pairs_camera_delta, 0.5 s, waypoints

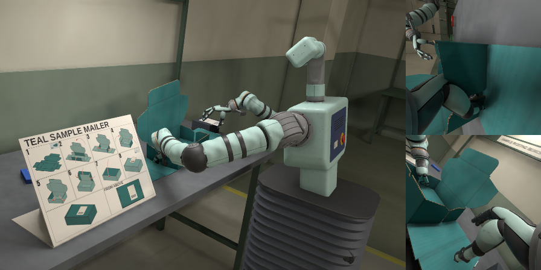R 42 -61 1847, -49 83 26, -87 -47 -15, 69, tips 13 -2 105, 17 79 107, 4 80 106. L -193 106 1630, -60 54 59, -60 18 -78, 0, tips 13 -23 103, 17 -33 102, 4 -34 102. Base. Camera 1441, 14 -94 -32

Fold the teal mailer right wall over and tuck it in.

R: position x=+49 y=+9 z=+47 rotation rx=+0.6 ry=-16.4 rz=+11.4 grip=-17 thumb thumb_x=+1 thumb_y=+17 thumb_z=+1 index index_x=+0 index_y=-4 index_z=+1 middle middle_x=+0 middle_y=-6 middle_z=+0 | L: position x=-2 y=+8 z=+0 rotation rx=+6.6 ry=+1.6 rz=-2.2 thumb thumb_x=+2 thumb_y=-21 thumb_z=-8 index index_x=-2 index_y=+11 index_z=-6 middle middle_x=+1 middle_y=+4 middle_z=-3 | base forward=+0 left=+0 turn_left=+0.0
